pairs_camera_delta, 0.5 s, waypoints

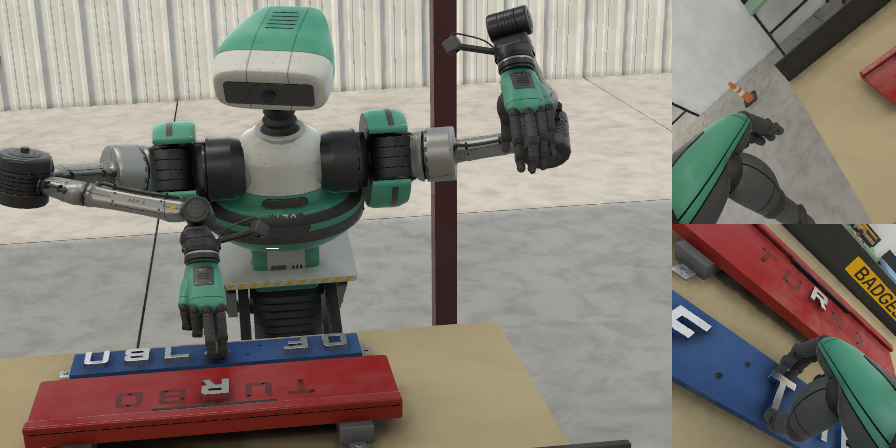R -199 202 1823, 4 94 33, 11 32 -94, 40, tips 15 19 124, 24 75 125, 6 75 125, -10 40 60, -21 40 54. L 291 -112 1769, 4 94 33, -11 -32 94, 96, tips 15 12 123, 21 -106 124, 4 -106 125, -13 -107 122, -28 -104 102. Base. Camera 811, -4 -95 -32

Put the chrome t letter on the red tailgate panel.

R: position x=+12 y=-27 z=-26 grip=-14 thumb thumb_x=+2 thumb_y=+22 thumb_z=-5 index index_x=-1 index_y=-14 index_z=-3 middle middle_x=-1 middle_y=-13 middle_z=-4 ring ring_x=-1 ring_y=+2 ring_z=-4 little little_x=+0 little_y=+1 little_z=-4 | L: position x=+0 y=-1 z=+0
